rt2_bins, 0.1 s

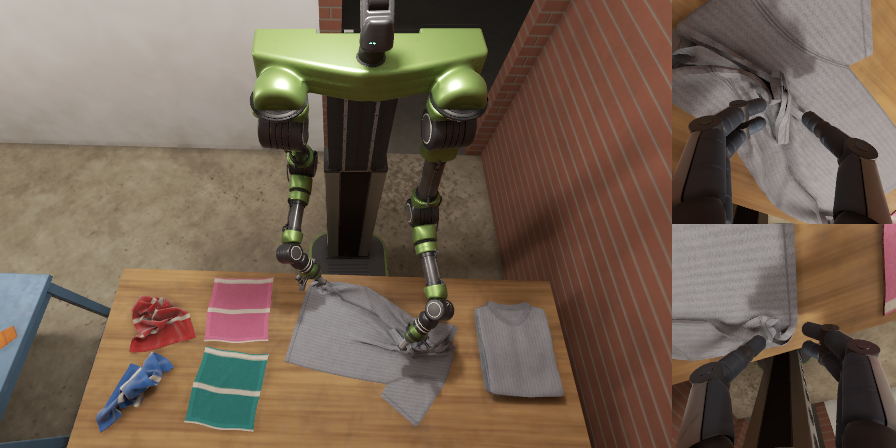R 302 -180 891, 8 -1 -100, -28 -96 -2, 39, tips 0 -29 145, 12 28 147, -12 28 147. L 548 200 898, 21 0 -98, 45 -89 9, 39, tips 0 29 146, 12 -27 147, -12 -28 147. Base. Camera 752 -91 2293, -46 1 -89, 1 100 0

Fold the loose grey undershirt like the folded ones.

0 127 129 126 128 132 125 175 128 128 128 128 128 128 128 128 128 132 131 121 128 131 132 176 128 128 128 128 128 128 128 128 128 128 128 128
